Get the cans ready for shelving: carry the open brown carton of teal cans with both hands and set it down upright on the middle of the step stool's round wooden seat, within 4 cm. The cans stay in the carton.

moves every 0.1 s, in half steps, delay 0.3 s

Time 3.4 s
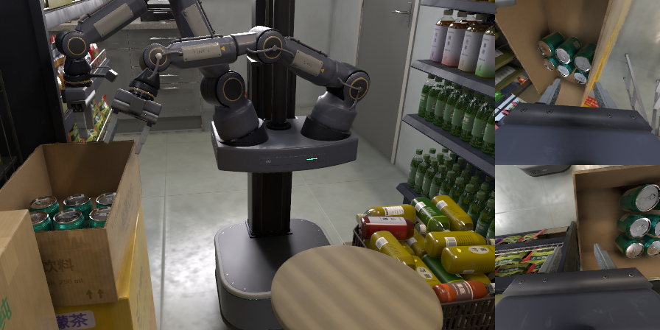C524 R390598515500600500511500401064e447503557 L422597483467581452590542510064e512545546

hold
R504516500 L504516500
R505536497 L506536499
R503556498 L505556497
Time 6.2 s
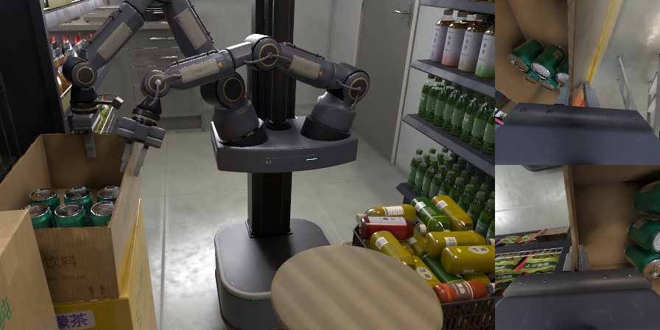C524 R391614516497600504511504401004e442507552 L424614483473584453592537512023e509550546

hold
R500492496
hold
R502492496 L494474494
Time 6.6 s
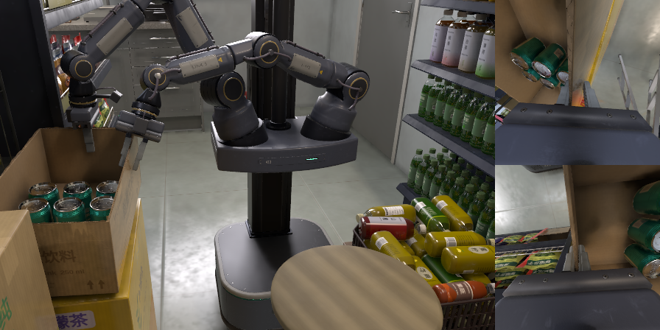C524 R391611516498600504512504401004e443506553 L424610483473583452592537512023e510548547

R511488499 L503470498
R523484503 L516466504
R537476509485498497500 L534458511493502516500
R551472512486496496500 L547454514493500516500
R565466513486496496500 L563448517
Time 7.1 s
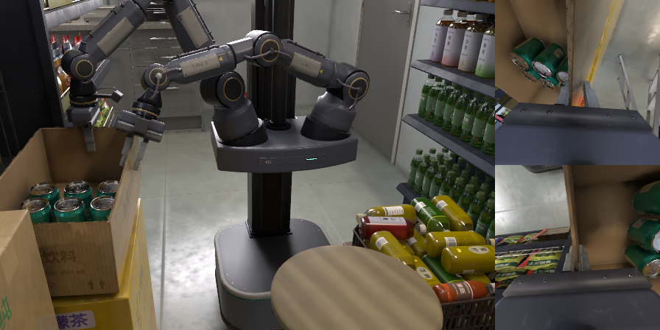C524 R392611516497600504511505401004e444505553 L425610483473584452592537512023e511546547

R576464512486496496500 L573446518496498516500e566404527
R583458508486492496500 L583440517496496516500
R589456502486492496500e569482553 L590438513495496515500
R589454491486490496500 L594432504495494515500
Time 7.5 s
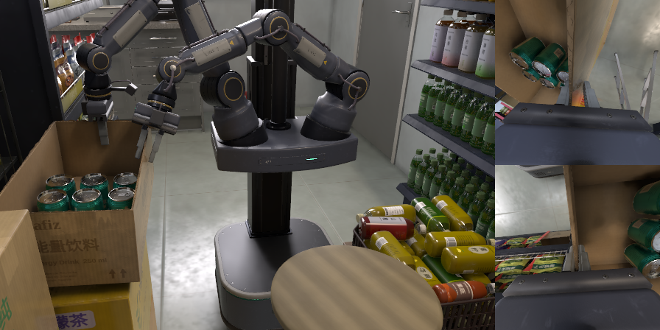C524 R402606519497600504513504401004e451501560 L436605487473583451592537513022e518531552

R590454476486488496500 L596430494495492515500
R586456460485488497500 L594434479493492516500
R584458450486486499500 L591438469494492517500
R581460440486486499500 L587444462495490515500
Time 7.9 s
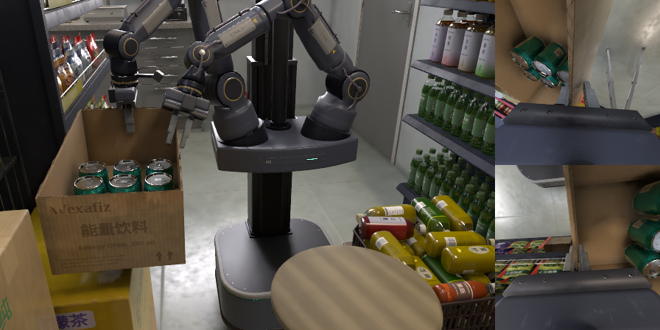C524 R421598520498600504518505402004e464498570 L456597490476583450591537518023e531515557

R578464435485484497500 L585446456495490515500
R577466429485484497500 L583450452495490515500
R577466426486484496500 L582452451494490513500
R575466422485484495500 L580454447494490513500
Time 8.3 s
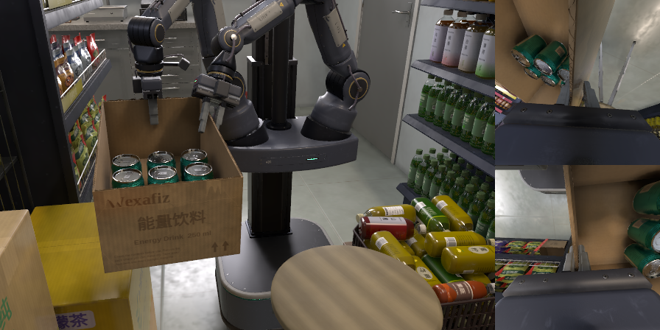C524 R439589511497600505527505404004e466497574 L477587483481583447589538527022e545507559

R575466418484484496500 L579456445494490513500
R575468418484484496500 L578458444494490513500
R573470419485484495500 L577458445494492513500
R573472419484484493500 L574460444494492513500
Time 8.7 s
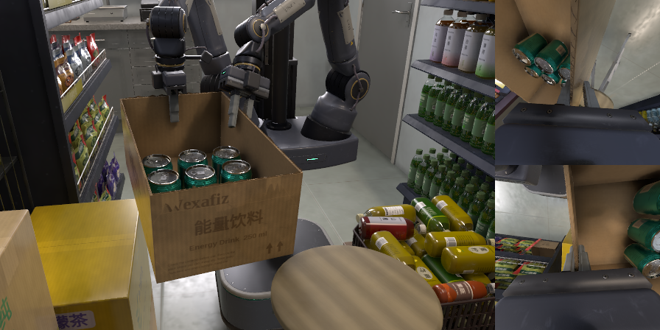C524 R455583496497600505536506407004e457499567 L495580472486582445585538535022e555503557

R573474419484486493500 L575462441493492511500
R573476419484486493500 L574466439493494511500
R574480416484486493500e494534413 L574472439493494511500
R575490418484488493500 L573480438493494511500
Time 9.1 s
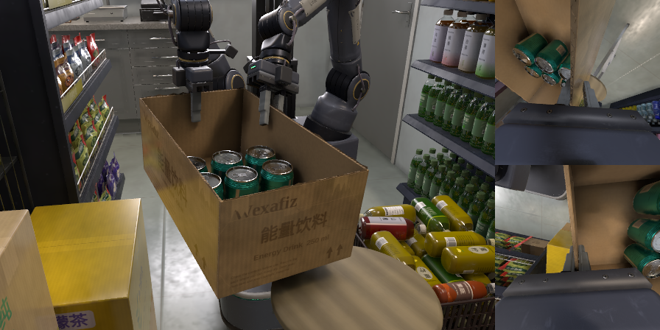C524 R470578479497600504545505411004e447505549 L512575459491582444581539544021e562502553

R577498417486490492500 L573488435493496511500
R574508421486490492500 L570500437494496513500
R574516421484490493500 L569508440491496512500
R568524426484490493500 L564516443491498512500
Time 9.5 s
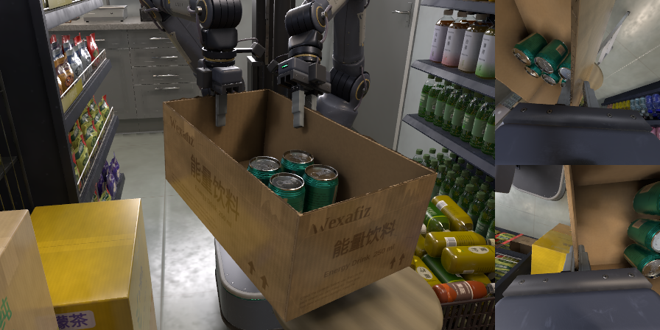C524 R485575461496600504552505415004e446513526 L529572445496582443578538549021e567504546

R560528436486492492500 L554520449493500511500
R550534446e525536458 L545526458493500511500
R541534456486494492500e516532468 L534526467
R531532466 L524524477
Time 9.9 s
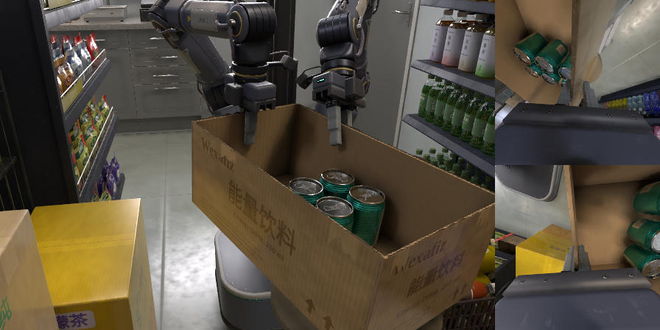C524 R500580445496600504556505417004e457523508 L545577431498582443575539553021e571508537

R522528474 L516522484492502509500
R514524480 L508518491
R511520487 L503514494
R507516492487496494500 L499512498
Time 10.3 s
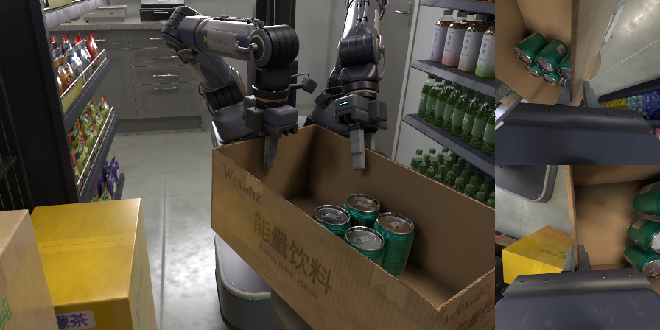C524 R508589436497600504558505418004e464531498 L553585423499582443574539555021e574513530

R504514495 L498512501
R505510497495496496500 L497514502498502513500
R505510497 L497518502
R504508500499498498500 L497520502502502512500
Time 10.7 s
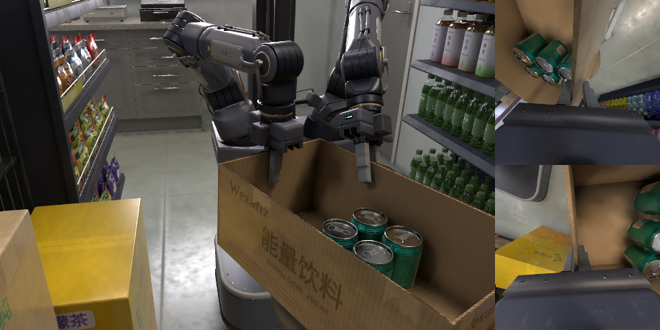C524 R510595434498600501558502419004e465533497 L555590421500581441575539554021e573515528

R505506501502498499500 L497522502
hold
hold
hold
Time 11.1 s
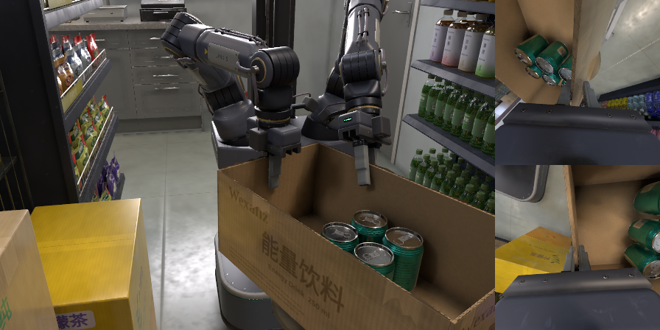C524 R510597433500600500558500419004e464534496 L555591421500581441575539554021e573515527

R505502501499496503540 L498528501501502513537
R505500501499496503540
R506500503499496503540 L499526503
R504498502499498503540 L501524502
R501494502498500501533 L499508503
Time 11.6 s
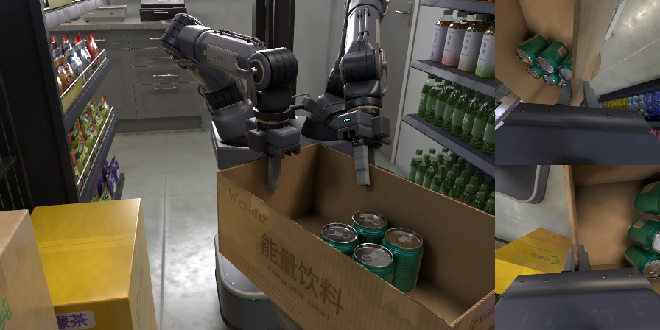C524 R510597433501600500558500419004e464534496 L555591421500581442575539554021e573516526

R499488503 L498494508
R500476504 L499478505
R500458504 L500460504500500500500
R499436505e509490504 L501438506
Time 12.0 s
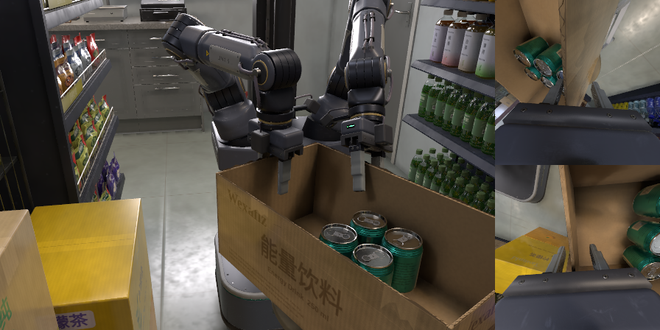C524 R511597433500600500559500419054e464534496 L555594420496582442573542554058e575517525

R498418508 L501422511
R495406519 L505408520
R492408530 L507410533
R488422539 L510424542
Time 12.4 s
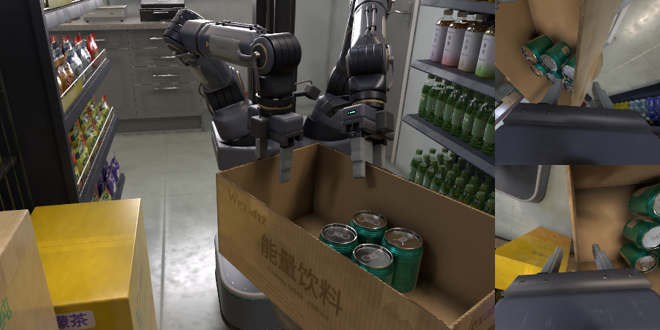C524 R511589433500600500559500419058e465532498 L555586421496581442573542554058e576514528

R487444542 L512444546
R487460537 L510460542
R489476529 L507476533
R494488517 L505488518
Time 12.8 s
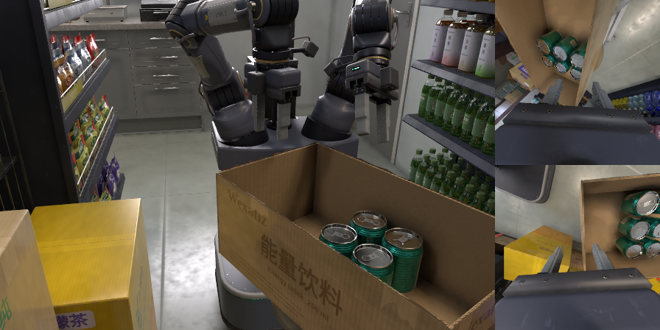C524 R509570439500600500559500419058e465525503 L556568427495581442573542554058e579508537

hold
hold
L499498503
hold
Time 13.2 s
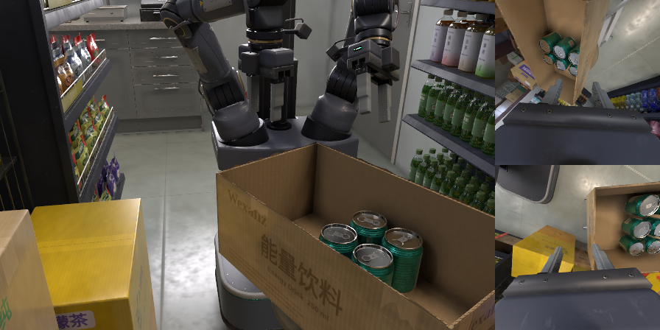C524 R507564445500600500559500419058e462520508 L558562434495581442573542554058e582504543

hold
hold
L499498503
hold
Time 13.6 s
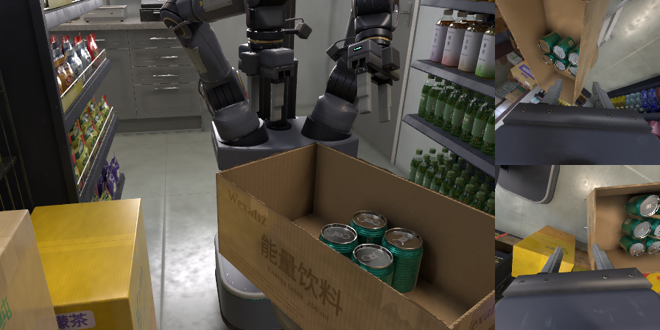C524 R507564445500600500559500419058e462520508 L558562434496581442573542554058e582504543

hold
hold
hold
hold
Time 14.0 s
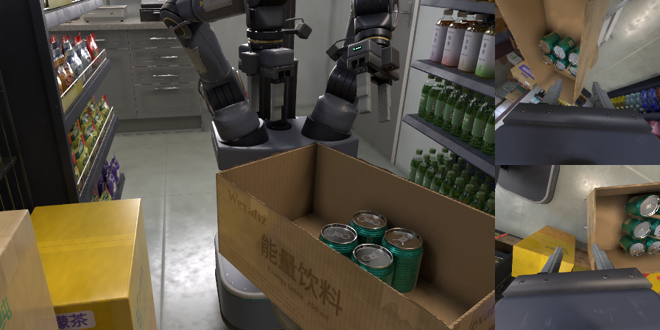C524 R507564445500600500559500419058e462520508 L558562434496581442573542554058e582504543

done
